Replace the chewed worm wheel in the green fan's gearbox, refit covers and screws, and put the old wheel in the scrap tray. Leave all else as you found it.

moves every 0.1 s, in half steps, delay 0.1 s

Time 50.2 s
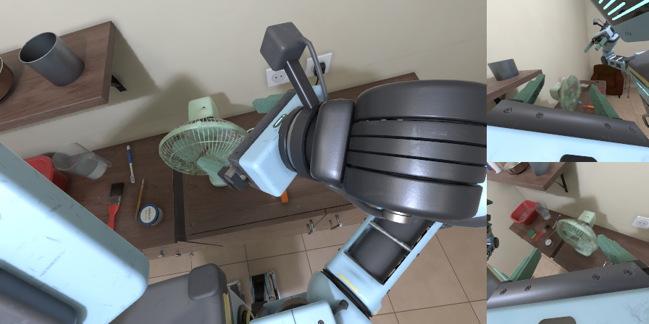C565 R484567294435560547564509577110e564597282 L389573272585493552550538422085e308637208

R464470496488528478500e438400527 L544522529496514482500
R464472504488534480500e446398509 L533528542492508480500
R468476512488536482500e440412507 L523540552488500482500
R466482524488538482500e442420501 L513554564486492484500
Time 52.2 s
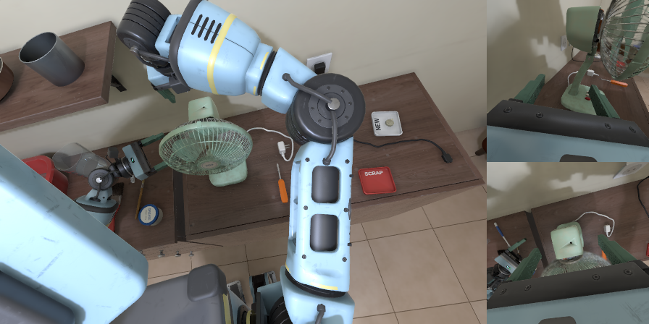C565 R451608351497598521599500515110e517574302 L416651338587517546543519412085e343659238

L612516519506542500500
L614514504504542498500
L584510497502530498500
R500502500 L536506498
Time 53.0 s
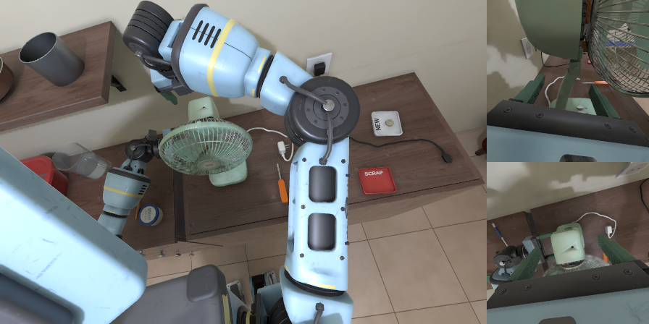C565 R450610351497598521599500515110e516576303 L442655340598514514511523403085e368651258

hold
hold
L498502502
hold
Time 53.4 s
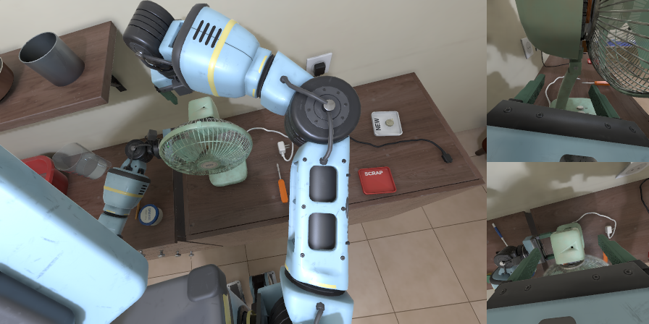C565 R450610351497598521599500515110e516576303 L442655341598514515511523403085e368651258

hold
R500504500498500500490 L504500500500500500473
R496522500 L520508502
R490542502 L538516503
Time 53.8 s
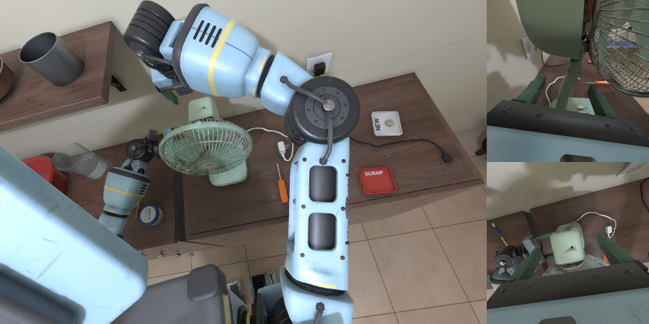C565 R450611351497598520599500515101e516576303 L443655341598514515511523403073e368651259

R490552502 L546520505
R492552500 L548518505
R496548500 L546518503
R500546500 L542518503
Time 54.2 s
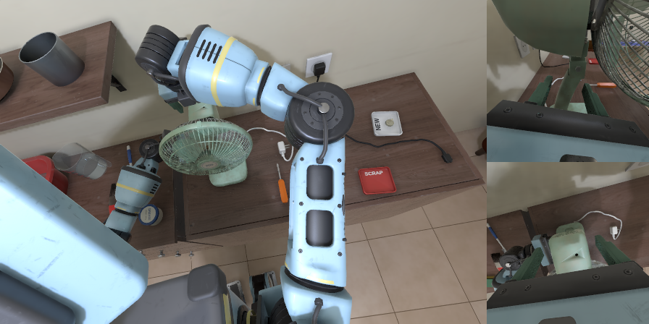C565 R448622352497598520599500515100e516581304 L453660342598514515511523403058e375650260

R500546500 L526512504
R500544500
R500526500
R500508500
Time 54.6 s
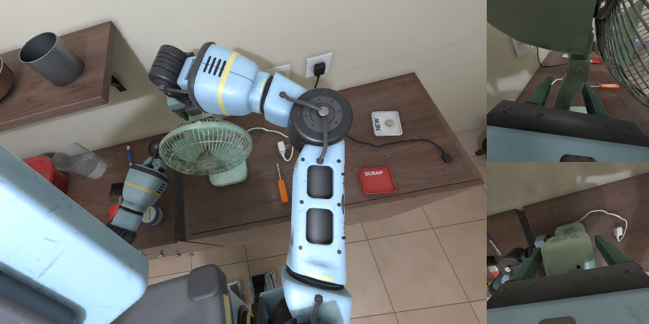C565 R448631352497598520599500515100e517586305 L458662342598514515511523403058e380649261

R500500500
hold
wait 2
R500500500500498500491 L500500500500500500491
hold
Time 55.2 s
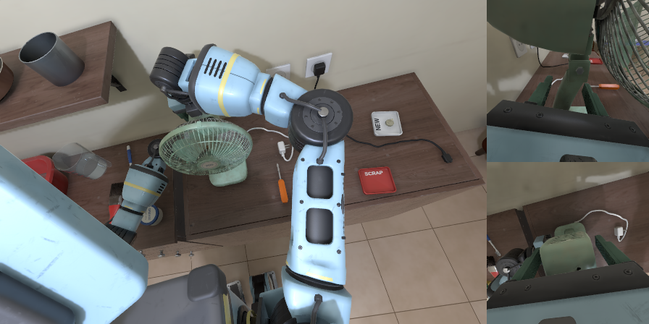C565 R448632352497598520599500515100e518587305 L457662342598514515511523403058e380649261

R500500500500500500491 L500500500500500500491
hold
R500500500500500500491 L500500500500500500491
hold
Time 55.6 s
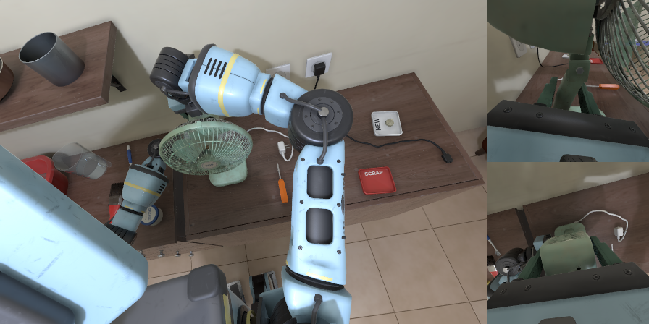C565 R448632352497598520599500515084e518587305 L457662342598514515511523403040e380649261

R500498500500500500491 L500500498500500500491
hold
L502500496498500500491
hold
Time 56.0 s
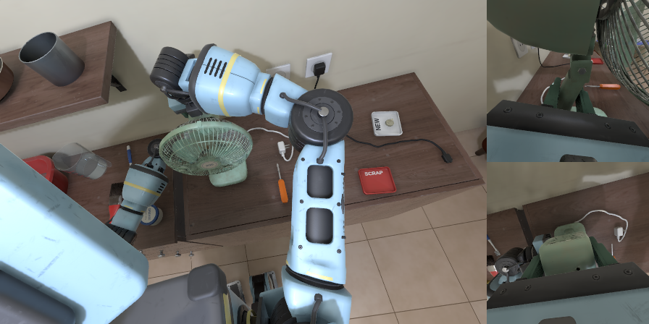C565 R449632352497598520599500515076e518587305 L457661343598514515512524404027e380649261

hold
hold
R498496504502500500500 L500502496498500500500
R498494506504500502500 L500504496500500500500
R498492510 L500506494500500500500
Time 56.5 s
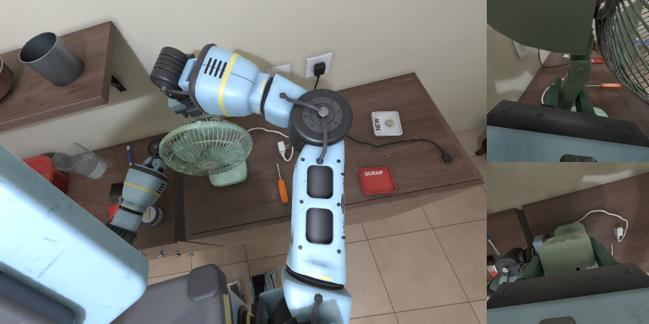C565 R449632352497598520599500516075e518587305 L457661343598514515512525404026e380649261

R498488514 L502508492500500500500
L502510490
L502510488
hold
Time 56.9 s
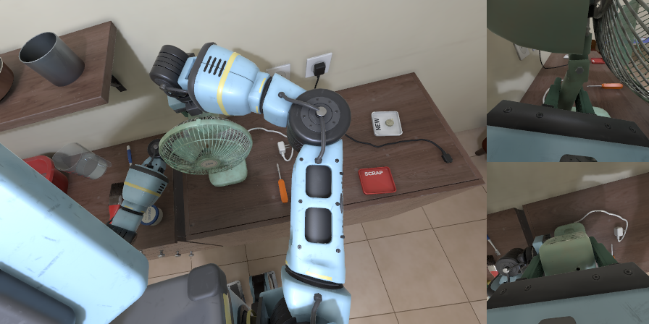C565 R448632352497598519599500516075e517587306 L457661343598513516512527404026e380649261

R498488510
hold
R498486514508500502500 L502510486498502502500
R498484514 L502512486
R498484516
hold
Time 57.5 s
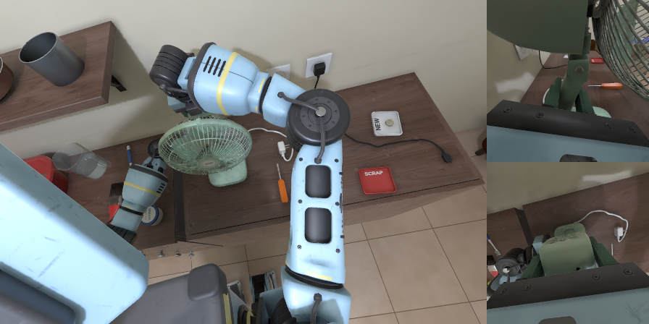C565 R448632352497598519599500516076e517587306 L457661343598513516512527405026e380649261

hold
hold
R500482516510502502500 L504514482500500502500
R498480518
L504516482
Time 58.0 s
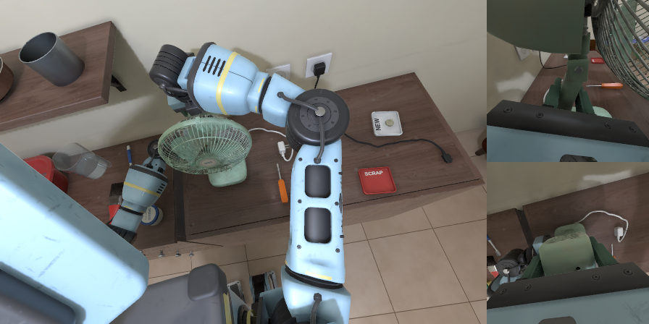C565 R448632353497598519599500515076e516587306 L457661343598513516512528405026e380649261

hold
L506516484502502502500
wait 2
R500478518510500502500 L506518482
R500476520 L506518480502502502500
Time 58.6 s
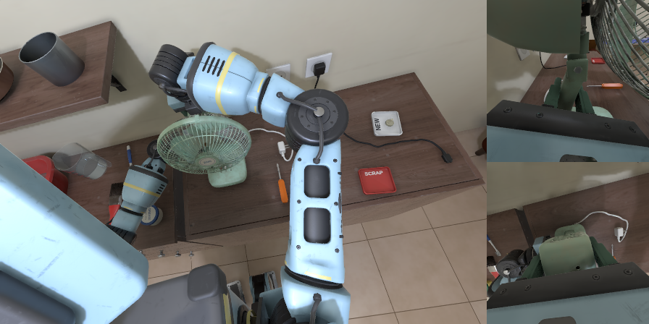C565 R448632353497598519599500515075e516587306 L457661343598513517513527405026e379650260

L504516486500500502500
hold
hold
hold
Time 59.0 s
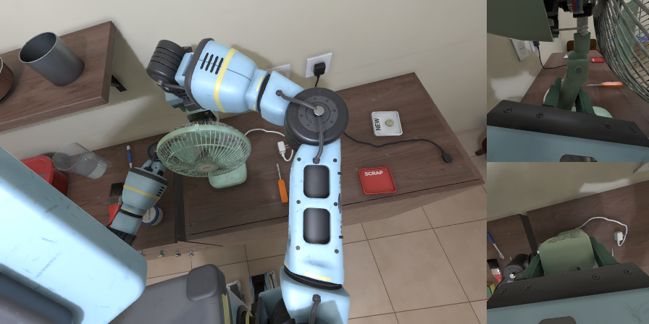C565 R447629356496597523599500515075e516586305 L457661341598513517512530405026e378651259

R502508508498500498500 L506516492498502502540
R500516518496500498500 L500514490498502502540
R496516532496500500500 L470504490498502500540
R493506544498500500500 L436490491500500500540
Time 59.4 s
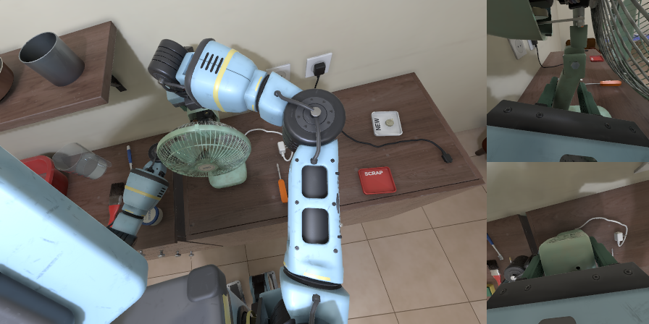C565 R448631357497598522599500515075e514587306 L457663340598514516511529405046e378652259

R495504550 L418490483500500500540
R505502550 L416488477500500500535
R547498537 L416488473
R588496521 L418484469498502500500
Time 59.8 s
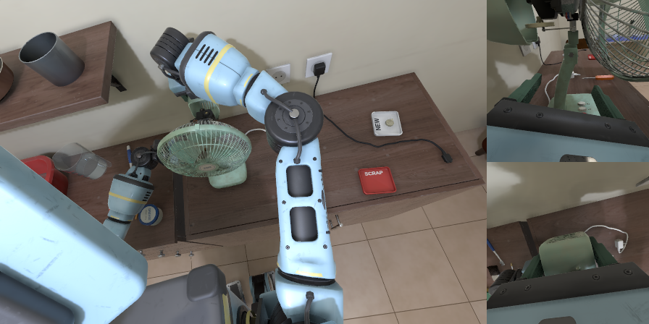C565 R447632368497598520599500515075e507588307 L441661337598514516512529405104e366656254

R608494513 L428468463494500498500e442512467
R608496509 L441450459490500496500e446510465
R606500507508498502500 L457434457486500492500
R608502507520496504500e612502465 L473420456482500490500
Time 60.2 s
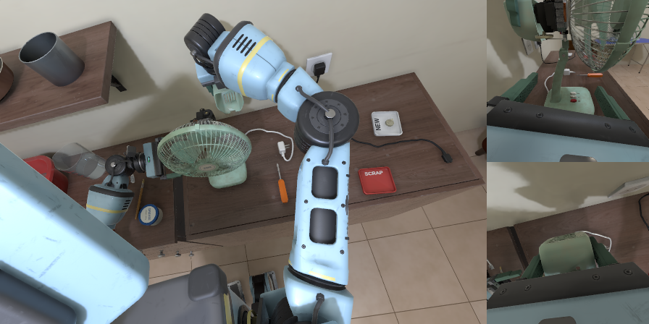C565 R469631372496598521599500515075e523589305 L425654329598514516512525404110e352658246

R614508506530492506500 L483416456480500490500
R616512504538490507500 L485416458480500492500
R612520495544490509500 L485418458480498492500
R602526483546488511500 L485420460482498492500
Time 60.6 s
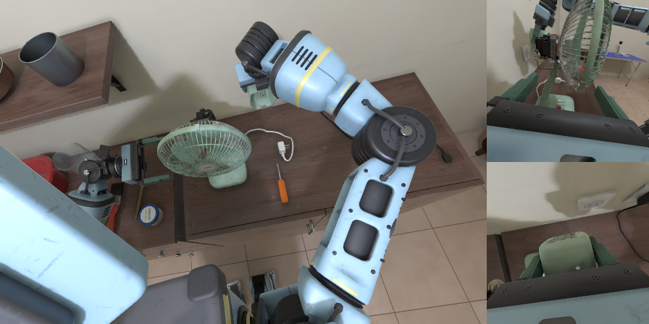C565 R493633373491591541598500520075e549592294 L420636319598510515514510401110e343656242

R581540461544478517500 L492452474488500494500
R561554441542468521500 L498484492
R537564426540466521500
R515566416536464522500
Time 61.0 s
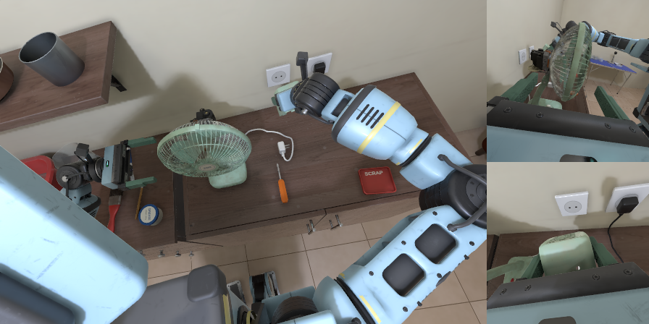C565 R512641365473570566593503536075e575602269 L418625314599507515515500401110e338653240

R501566412534464522500
R497560414534466520500
R495538440524478514500e513508458
R494518470510490508500e506516478 Le498506504
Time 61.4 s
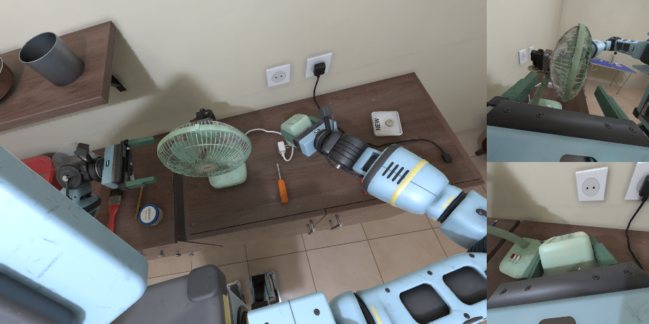C565 R514655346446544571580502560075e584604248 L418625314599507515515500401110e338654241

R488508484504494504500e502520488 Le498500502
R494500490506498502500e502516486
R496510486504498502500
R494508486504496502500
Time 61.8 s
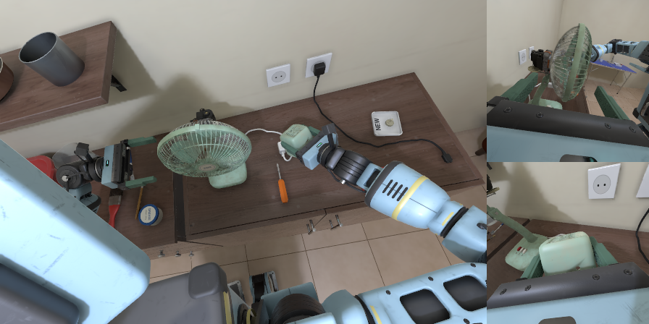C565 R512658341440538571577502564075e585607244 L418625314599507515515500401110e338654241

R494510486504496502500
R494508486504498502500
R492506484506496504500
R494508484506496504500e500502496
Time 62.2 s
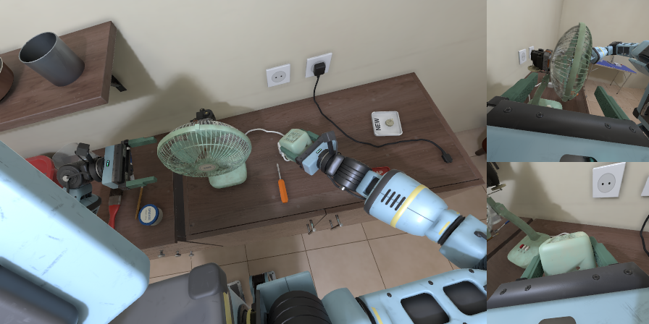C565 R511660338438534571576501565075e586611241 L418626314599507515515500401110e338654241

R496508488504498502500e500494500
R496510488504498502500
R496510486504498502500
R488506480506498504500
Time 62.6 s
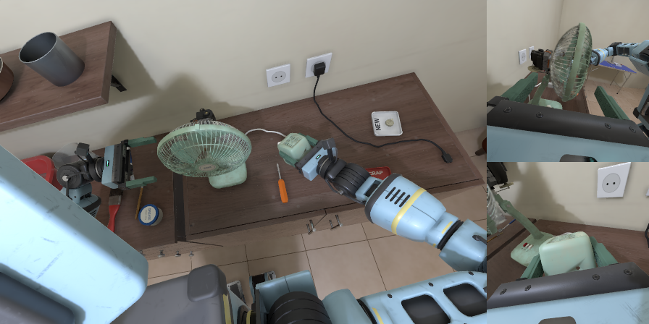C565 R510662335436530571574500567075e586611240 L418626314599507515515500401110e338653241

R480508472508502506500
R478510470508504506500
R480512470508506506500
R478510468508504506500
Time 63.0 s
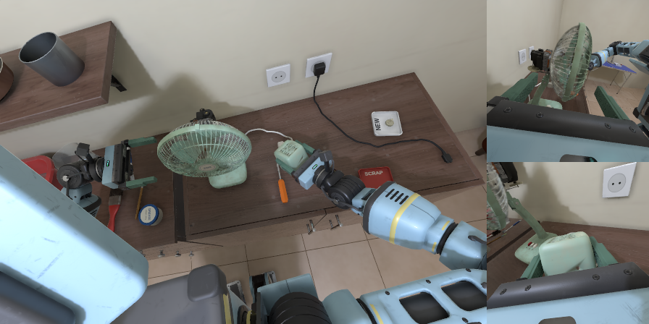C565 R506664329436523573575499566075e586609242 L418626314599507515515500401110e338653241

R463512456512506508500
R443512441516508512500
R435514431516510514500e463512596
R435512431518510514500e451536603
